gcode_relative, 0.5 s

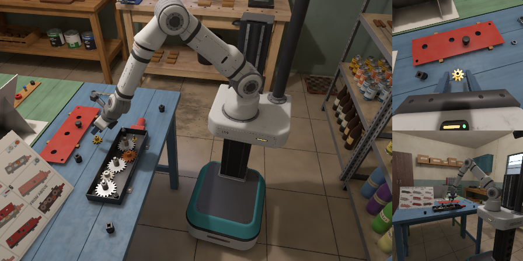R 312 -570 85, -4 -64 -77, -100 7 0, 40. Base. Camera 1042 67 898, -70 -19 -68, -27 96 1

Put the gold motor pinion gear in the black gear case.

G91 G1 X-0.2 Y-15.5 Z-43.0 A-0.4 B0.3 C0.0 S39.6
